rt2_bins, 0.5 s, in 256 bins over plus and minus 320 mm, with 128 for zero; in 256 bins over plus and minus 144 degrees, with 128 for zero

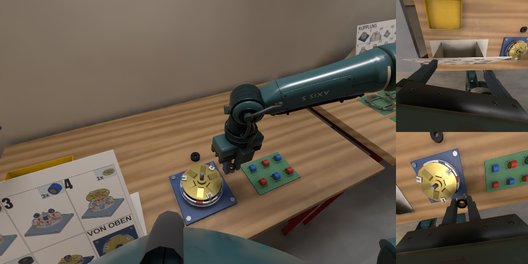R 380 -140 145, 0 1 -100, 26 -96 -1, 23. L 340 322 382, 0 -1 -100, 2 -100 1, 110. Base. Head -8 45. Camera 110 -11 567, 70 -10 -71, -14 -99 0

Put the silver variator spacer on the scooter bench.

0 123 107 99 128 128 128 255 128 128 128 128 128 128 0 128 128 128 128 128
